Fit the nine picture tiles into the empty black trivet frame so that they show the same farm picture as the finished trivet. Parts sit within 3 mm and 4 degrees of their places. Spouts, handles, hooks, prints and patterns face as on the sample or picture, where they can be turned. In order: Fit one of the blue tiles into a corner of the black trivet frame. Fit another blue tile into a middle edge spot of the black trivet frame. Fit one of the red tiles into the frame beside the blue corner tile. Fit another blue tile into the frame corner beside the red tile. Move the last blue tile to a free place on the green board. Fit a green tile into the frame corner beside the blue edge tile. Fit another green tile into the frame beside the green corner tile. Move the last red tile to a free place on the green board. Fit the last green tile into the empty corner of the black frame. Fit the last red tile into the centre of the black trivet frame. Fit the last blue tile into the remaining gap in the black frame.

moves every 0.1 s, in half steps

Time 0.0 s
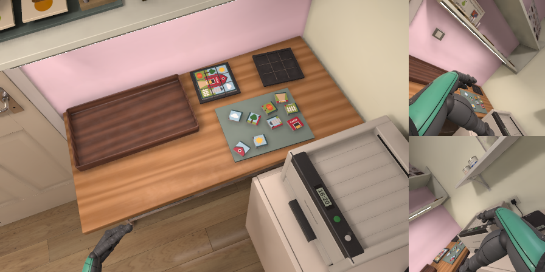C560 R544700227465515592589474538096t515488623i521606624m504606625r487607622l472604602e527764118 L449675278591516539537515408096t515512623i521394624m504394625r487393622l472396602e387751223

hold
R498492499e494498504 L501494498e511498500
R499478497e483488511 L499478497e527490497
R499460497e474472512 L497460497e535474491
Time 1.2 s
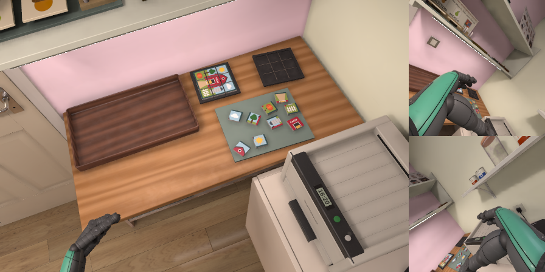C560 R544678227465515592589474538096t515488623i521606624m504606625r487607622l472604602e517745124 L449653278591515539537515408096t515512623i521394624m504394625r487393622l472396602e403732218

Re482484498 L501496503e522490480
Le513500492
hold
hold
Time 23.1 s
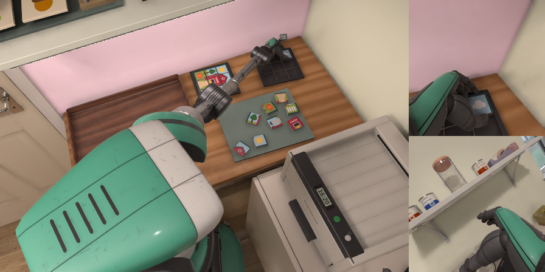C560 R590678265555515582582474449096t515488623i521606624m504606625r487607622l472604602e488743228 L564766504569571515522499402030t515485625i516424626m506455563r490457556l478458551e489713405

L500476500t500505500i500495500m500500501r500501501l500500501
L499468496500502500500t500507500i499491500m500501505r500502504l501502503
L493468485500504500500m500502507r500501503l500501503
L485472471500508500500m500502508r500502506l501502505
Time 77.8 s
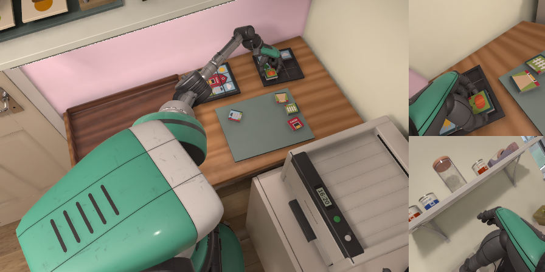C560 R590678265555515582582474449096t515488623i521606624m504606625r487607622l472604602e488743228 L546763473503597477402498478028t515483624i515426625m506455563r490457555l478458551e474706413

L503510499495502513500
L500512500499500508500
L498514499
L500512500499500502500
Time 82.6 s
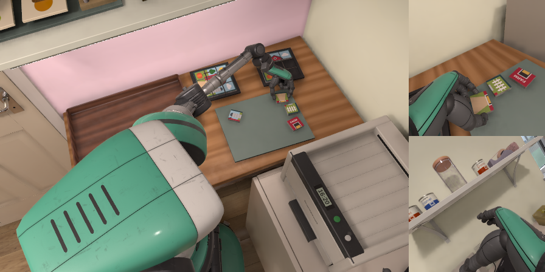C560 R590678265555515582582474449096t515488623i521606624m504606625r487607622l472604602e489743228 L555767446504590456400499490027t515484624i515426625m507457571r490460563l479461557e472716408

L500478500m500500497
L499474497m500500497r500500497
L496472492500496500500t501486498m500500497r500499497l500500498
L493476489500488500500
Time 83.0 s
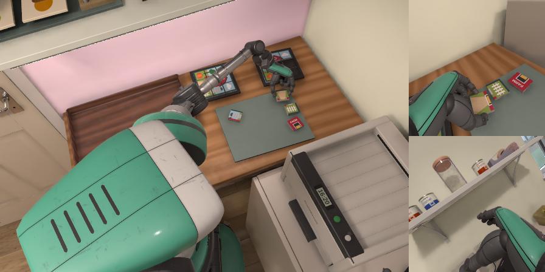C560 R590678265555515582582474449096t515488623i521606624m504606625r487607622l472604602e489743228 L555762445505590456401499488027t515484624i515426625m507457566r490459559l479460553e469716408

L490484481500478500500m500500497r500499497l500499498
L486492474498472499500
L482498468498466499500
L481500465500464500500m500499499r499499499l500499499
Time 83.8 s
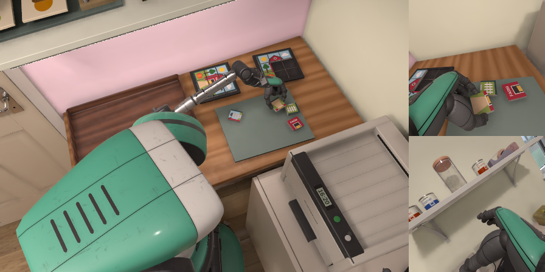C560 R590678265555515582582474449096t515488623i521606624m504606625r487607622l472604602e489743228 L548760433524590463417499444028t515484624i515426625m507456563r490458556l478458551e445728395

L481500464500464500500
L481502464500462500500
L481502464498462499500
L483500464497464501500
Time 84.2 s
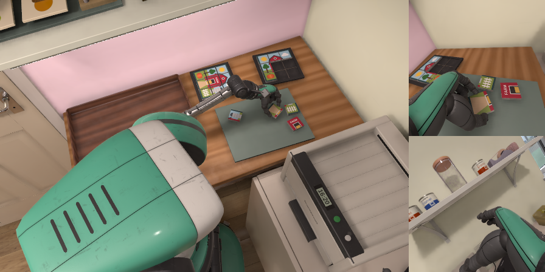C560 R590678265555515582582474449096t515488623i521606624m504606625r487607622l472604602e489743228 L544760425535590472438500421028t515484624i515426625m507456563r490458556l478458551e438733384

L483500464499464502500
L483502464500462500500
L482502462500462500500
L482500462499462502500e494514451
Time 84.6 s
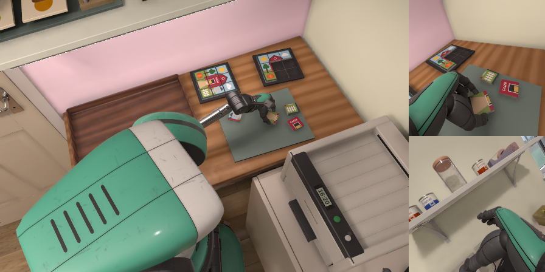C560 R590678265555515582582474449096t515488623i521606624m504606625r487607622l472604602e489743228 L540760418541590483463500407028t515484624i515426625m507456563r490458556l478458551e436738371

L483500464499464502500e485500476
L483500464500464500500e480494491
L483500464500462500500e484494498
L483502464500462500500e494500494
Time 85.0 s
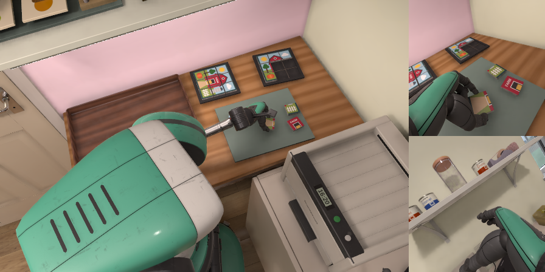C560 R590678265555515582582474449096t515488623i521606624m504606625r487607622l472604602e488743228 L537760412544590494486500401028t515484624i515426625m507456563r490458556l478458551e433738367

L486500463500462500500e501502496
L484502462499462502500e508506494
L484506462499462502500e513506500
L483512464499462502500e517508495
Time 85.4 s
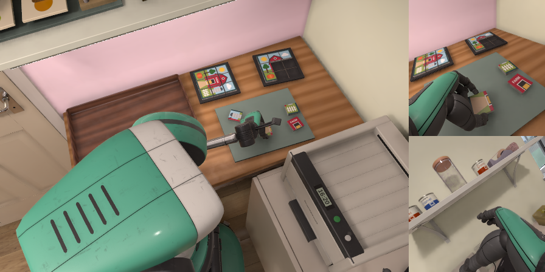C560 R590678265555515582582474449096t515488623i521606624m504606625r487607622l472604602e488743228 L533761405544590506515500401028t515484624i515426625m507456563r490458556l478458551e434739366

L485514465500464500500e519510494
L487516466500464500500e523510495
L487518470499468502500e523510489
L490514475499474502500e519510481
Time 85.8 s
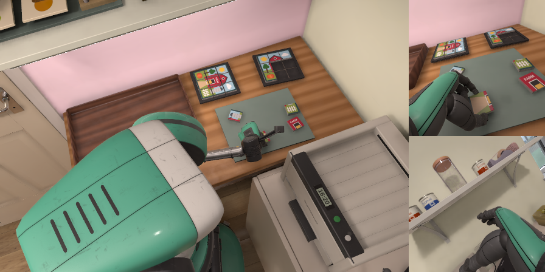C560 R590678265555515582582474449096t515488623i521606624m504606625r487607622l472604602e488743228 L530764397540590518542500409028t515484624i515426625m507456563r490458556l478458551e438741364

L493512483500484500500e512506491
L496510492500492500500e504502506
L498508499e501500509
L500508500
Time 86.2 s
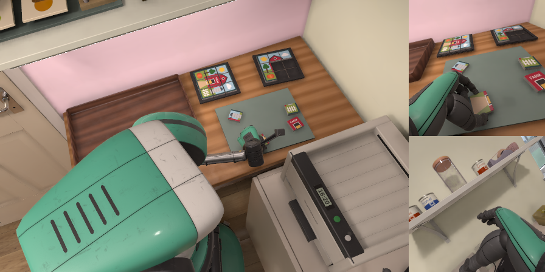C560 R590678265555515582582474449096t515488623i521606624m504606625r487607622l472604602e489743228 L529766396539590521547500412028t515484624i515426625m507456563r490458556l478458551e439742364

L500506500
L500504500
L500504500
hold
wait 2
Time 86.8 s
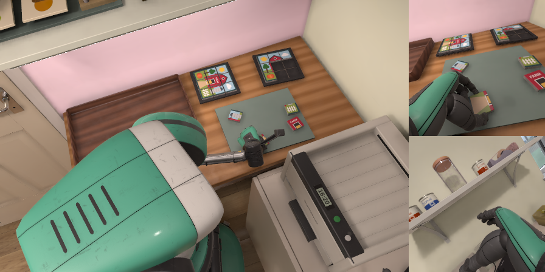C560 R590678265555515582582474449096t515488623i521606624m504606625r487607622l472604602e489743228 L529767396539590521547500412028t516484624i515426625m507456563r490458556l478458551e439742364

L500502500t500493499i501507499
Lt499500500i500500501
Lt500501500i500499500
L500500500
L500496500t500501500i500500499
L500488500t500502500i500499500
L500476500t500507500i500491500m500501503r500501502l500501501
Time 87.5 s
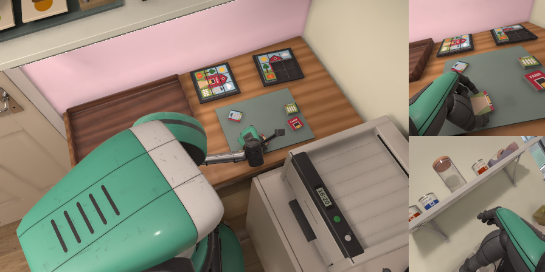C560 R590678265555515582582474449096t515488623i521606624m504606625r487607622l472604602e489743228 L529766396539590521547500412031t516486624i515424625m507456563r490458556l478458551e439742364

L500468500500502500500t499507500i500490500m500500506r501503503l501503503
L499466502500506500500t499504500i500493500m500500506r500501506l501502505
L499470502501512498500m500500506r500501504l500501503
L499480504501522496500m500500505r500500503l500500502
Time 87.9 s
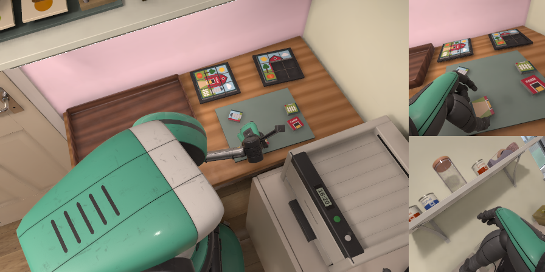C560 R590678265555515582582474449096t515488623i521606624m504606625r487607622l472604602e489743228 L529760396539590519544500410041t515492624i515415625m507456569r490460561l479461555e439741365

L498490506501530496500r500500502l500500502e453474526
L496496505501536496500m500500502r500500502e442466530
L496500505502538494500r500500502
L496500505500538494500r500500502l501500502
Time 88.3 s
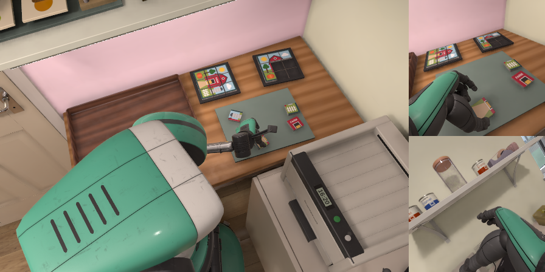C560 R590678265555515582582474449096t515488623i521606624m504606625r487607622l472604602e489743228 L529758397546588509519500402041t515492624i515415625m507456574r490460564l478461557e428735370

L498498506500538494500r500500502
L498500506499538496500e447448530
L498500506499538496500l500500501
L497500508500538494500
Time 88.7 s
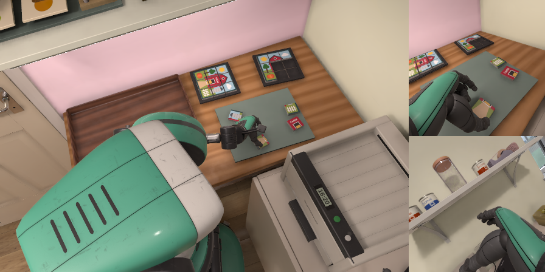C560 R590678265555515582582474449096t515488623i521606624m504606625r487607622l472604602e488743228 L529758397550587495491499400041t515492624i515415625m507456574r490460566l479461559e417724376

L497500508500538494500
L497498508500538494500e466438535
L500498506498538495500e472446530
L500500506498540495500e479460516
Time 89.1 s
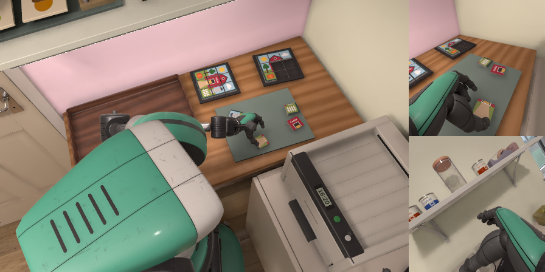C560 R590678265555515582582474449096t515488623i521606624m504606625r487607622l472604602e488743228 L528758398550585482467500406041t515492624i515415625m507456574r490460566l479461559e410712383

L499502508498540495500e485468512
L499500508498538495500e492464523
L500500506498538495500e498458535
L502502507498538495500e505452546
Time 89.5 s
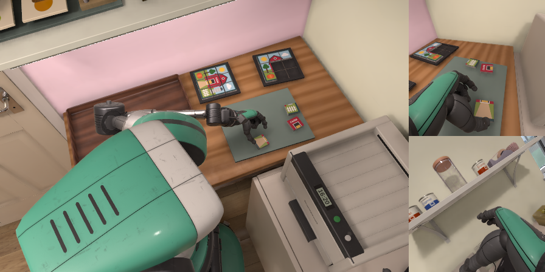C560 R590678265555515582582474449096t515488623i521606624m504606625r487607622l472604602e489743228 L528758399544582465438500421041t515492624i515415625m507456574r490460566l479461559e408705388

L502506507495538496500e516454550
L502508507495538496500e519466543
L502510507497536497500e520482533
L502510505497532497500e522500523
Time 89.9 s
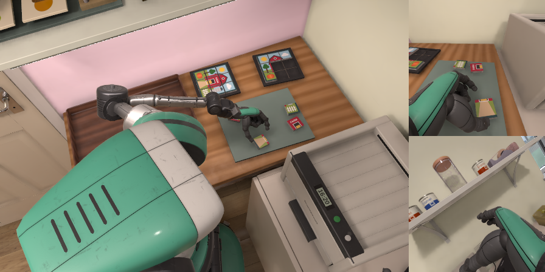C560 R590678265555515582582474449096t515488623i521606624m504606625r487607622l472604602e489743228 L528760400535580452419500441041t515492624i515415625m507456574r490460566l479461559e412697397

L501508503497526497500e514514507
L500506500498516499500e508524494
L500504500498510499500
hold
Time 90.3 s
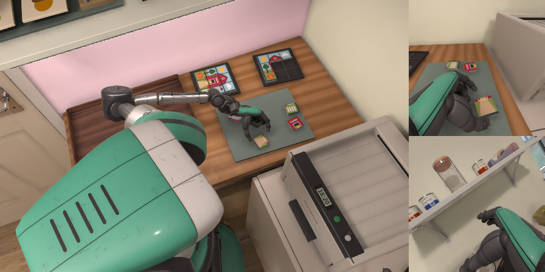C560 R590678265555515582582474449096t515488623i521606624m504606625r487607622l472604602e488743228 L528762400529579446412500453041t515492624i515415625m507456574r490460566l479461559e414701397

hold
hold
L503502492e499514491
L505506485e498518489
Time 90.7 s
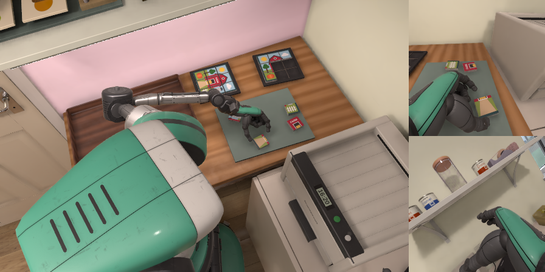C560 R590678265555515582582474449096t515488623i521606624m504606625r487607622l472604602e488743228 L528762400529579445412500453041t515492624i515415625m507456574r490460566l479461559e414702396

L507512481499498502500e501520490
L506516483e503520491
L504518489e507524487
L502516494t500498500i500503500e503522486
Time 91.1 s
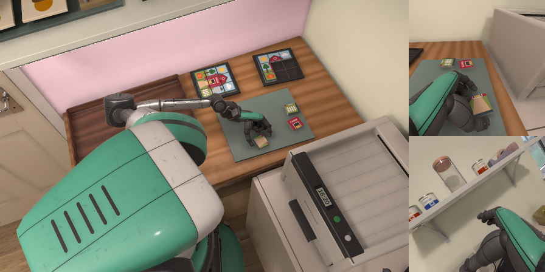C560 R590678265555515582582474449096t515488623i521606624m504606625r487607622l472604602e489743228 L529765396529579445412499453041t515492624i515415625m507456574r490460566l479461559e415707394

L501512498t500496500i500506500e503520486
L500510500e501518485
Lt500496500i500505500e501510492
Lt500497500i500505500
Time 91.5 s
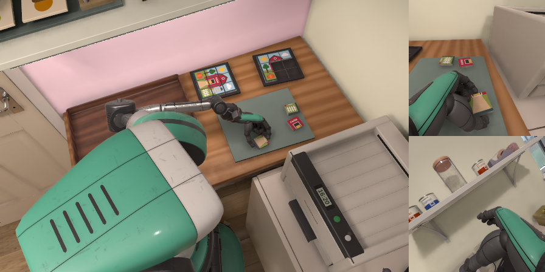C560 R590678265555515582582474449096t515488623i521606624m504606625r487607622l472604602e488743228 L530767396529579445412499453034t515488624i515421625m507456574r490460566l479461559e415710391

Lt500497500i500505500
L500500500t500496500i501505500
Lt500496500i500505500
Lt500499500i500501500
Lt500494499i501505499m500500499r500500499l500500499
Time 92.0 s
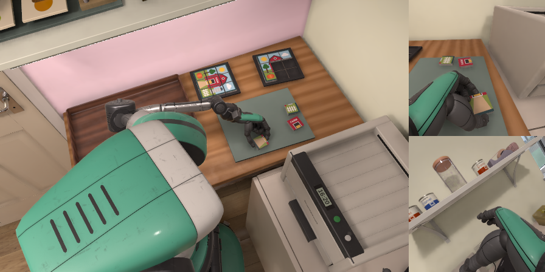C560 R590678265555515582582474449096t515488623i521606624m504606625r487607622l472604602e488743228 L530767396529579445412499453030t515486625i515426625m507456574r490460566l479461559e415710392

Lt500489498i501510498m500500497r500500497l501500497
L500498500t500487498i501512498
L500492500i501512498m500500497r500500497l501499497e498506493
L500484500t501487499i502514498m500500497r500500497l501500498e497512486
L500476500m500500497l500500498e496516482
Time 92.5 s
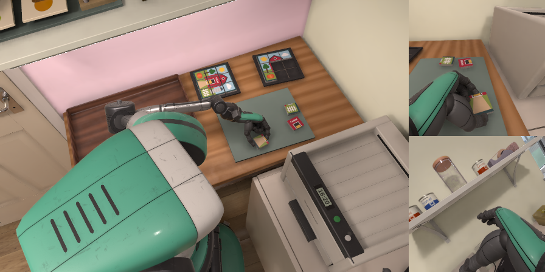C560 R590678265555515582582474449096t515488623i521606624m504606625r487607622l472604602e488743228 L529766396529579445412499453028t515484624i515427625m507456570r490460562l479460555e415711390

L501470503m500500497r500500497l500500498e499520478
L504468512500494500500e502524475
L508470524500488500500t501486498i501513497m500500497r500499497l500499498e505518485
L514480545500478500500e510514497
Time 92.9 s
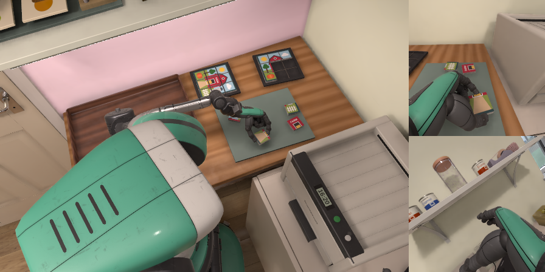C560 R590678265555515582582474449096t515488623i521606624m504606625r487607622l472604602e488743228 L530760399531579447414499449028t515485625i515427625m507456566r490460559l479460553e415716386

L519490564500470500500m500500497l500499498e514514503
L524496576500464500500m500499498r500499499e520518505
L525498579500462500500
L524498581500460500500
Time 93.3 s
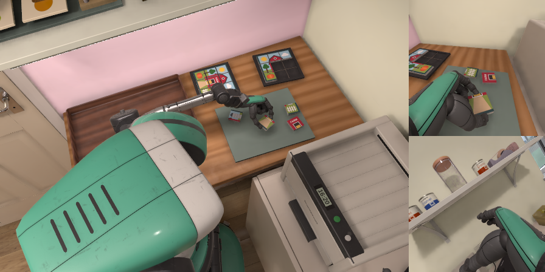C560 R590678265555515582582474449096t515488623i521606624m504606625r487607622l472604602e488743228 L535758412541579454427499432028t515485624i515427625m507456564r490459557l478459551e419719387

L526498582501460498500t502486498m500499499r499499499l500499499
L527500580501460498500
L527500580502460501500
L527500580502460501500
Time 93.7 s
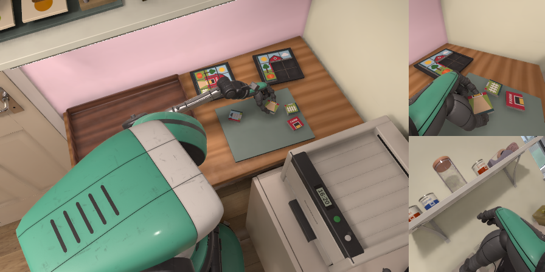C560 R590678265555515582582474449096t515488623i521606624m504606625r487607622l472604602e489743228 L541758430553578468449499414029t516485625i515427625m507455563r490458556l478458551e428726387

L527500580500460500500
L527500580500460500500
L527502580502460501500
L527506578502460501500
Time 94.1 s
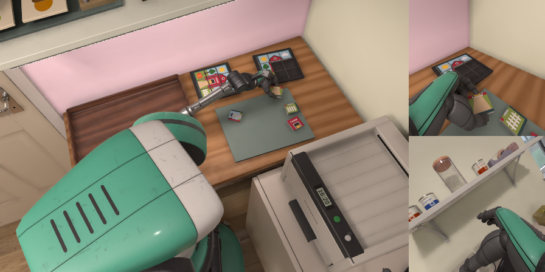C560 R590678265555515582582474449096t515488623i521606624m504606625r487607622l472604602e488743228 L548758450561578487479499402029t516485625i515427625m507454562r490458556l478458551e442732388

L529508578502460501500
L529510578499460502500e581508512
L528512576499462502500e580500514
L523514568502466501500e573496511
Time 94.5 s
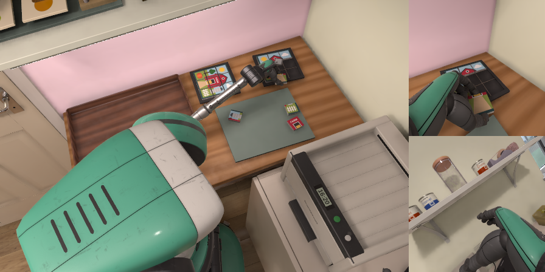C560 R590678265555515582582474449096t515488623i521606624m504606625r487607622l472604602e489743228 L554761467562579503507499400029t516485625i515427625m507454562r490458556l478458551e459734390

L519512554502472501500
L513510534502482501500
L507506517502490501500t500486498r500499499
hold
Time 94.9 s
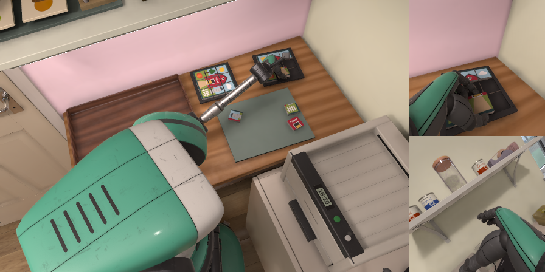C560 R590678265555515582582474449096t515488623i521606624m504606625r487607622l472604602e488743228 L557763476560579513521500402029t516485625i515427625m507454562r490458556l478458551e468733391

hold
hold
L499504502492500499500
L498506506486502497500
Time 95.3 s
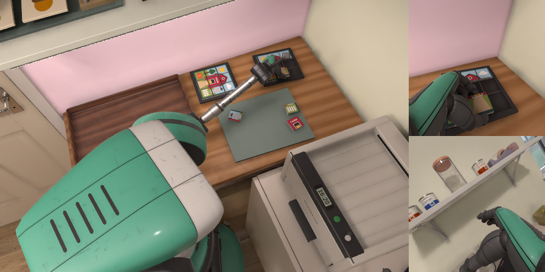C560 R590678265555515582582474449096t515488623i521606624m504606625r487607622l472604602e488743228 L557764476560579512522498402029t515485625i515427625m507454562r490457556l478458550e468733391

L498508506488502498500
L497510503492500499500
L499510502
L500508500
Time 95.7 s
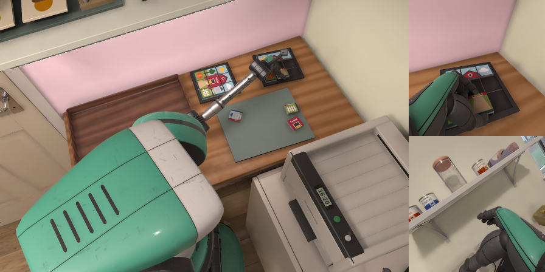C560 R590678265555515582582474449096t515488623i521606624m504606625r487607622l472604602e488743228 L557766476561579506521491403029t515485625i515427625m507454562r490457556l478458550e469732392

L501506498
L500504500
L500502500
hold
hold
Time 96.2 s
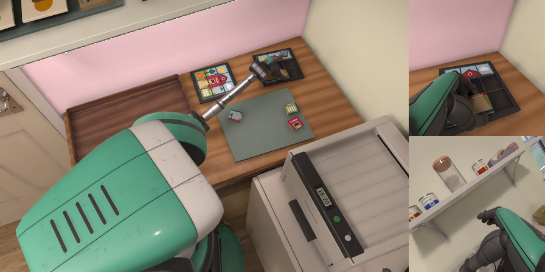C560 R590678265555515582582474449096t515488623i521606624m504606625r487607622l472604602e488743228 L557767476561579507521491403029t515485625i515427625m507454562r490457556l478458550e469732392

Lt500493499i501506499
Lt500501500i500501500
L500498500i500499500
hold
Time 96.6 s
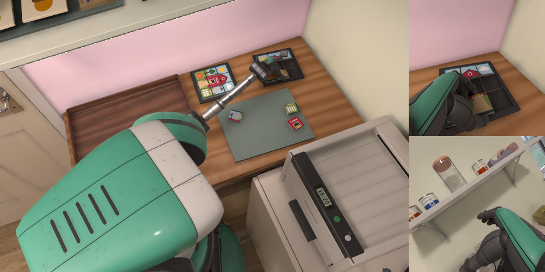C560 R590678265555515582582474449096t515488623i521606624m504606625r487607622l472604602e488743228 L557767476561579506521491403031t515487625i515426625m507454562r490457556l478458550e469732392

L500494500t501500500i500499500
L500486500t500501500i500498500
L500476500t500507500i500490500m500501503r500502502l500501502
L499470497500502500500t500507500i500489500m500501506r500501503l500501503
